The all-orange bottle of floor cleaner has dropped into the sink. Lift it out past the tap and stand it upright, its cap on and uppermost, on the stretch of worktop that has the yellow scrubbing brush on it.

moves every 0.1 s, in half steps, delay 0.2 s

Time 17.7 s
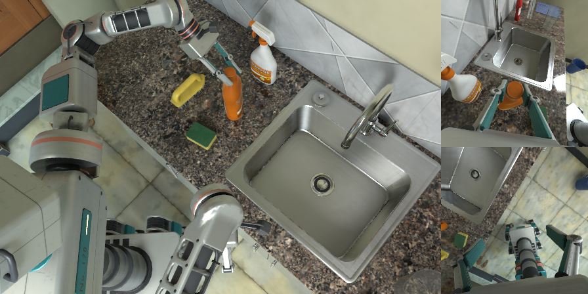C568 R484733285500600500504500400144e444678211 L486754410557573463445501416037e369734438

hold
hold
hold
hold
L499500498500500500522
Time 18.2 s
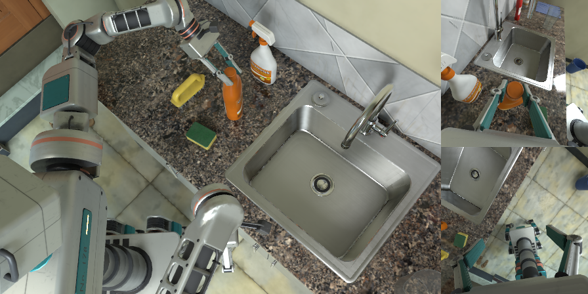C568 R484734285500600500504500400144e444678211 L486754410557573463445500416037e370734438

hold
hold
hold
L501502502
hold
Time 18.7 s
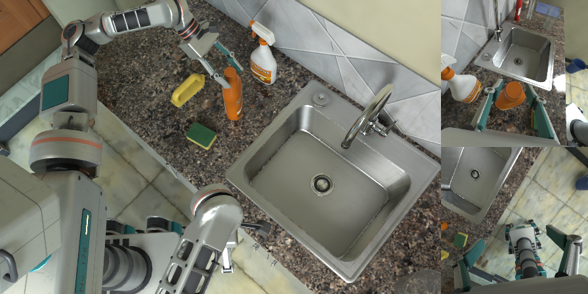C568 R484734285500600500504500400144e444678211 L486753410557573463445501416060e370734438

L495496503498500501512
L483488510
L463474524500500500504
L439458539
L422446549500500500503
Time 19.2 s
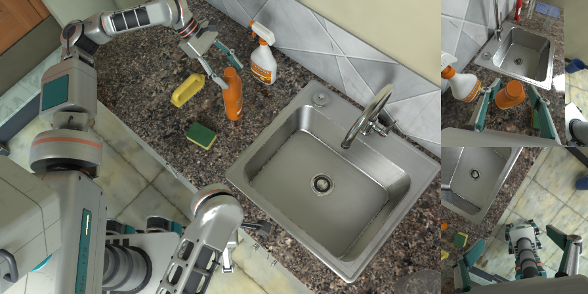C568 R484734285500600500504500400144e444678211 L485753411557573462445500416075e369734438

L418444550
L430452542
L449466531
L469478519
L485488509
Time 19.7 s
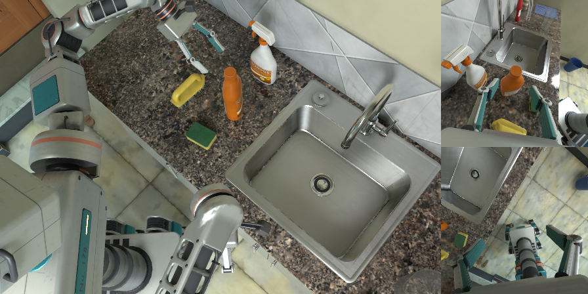C568 R484734285500600500504500400144e444678211 L470742421557573463445500416078e357729436

L495496503
hold
hold
L500500500
hold
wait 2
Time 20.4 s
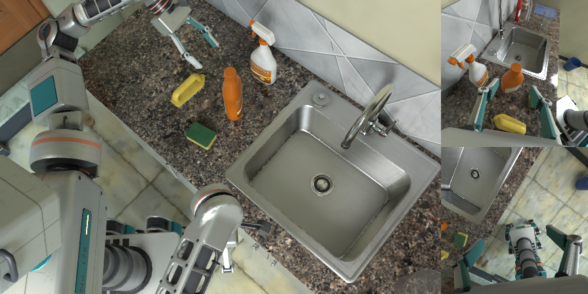C568 R484734285500600500504500400144e444678211 L467740423557573463445500416079e354727435

L501502502
hold
hold
hold
hold
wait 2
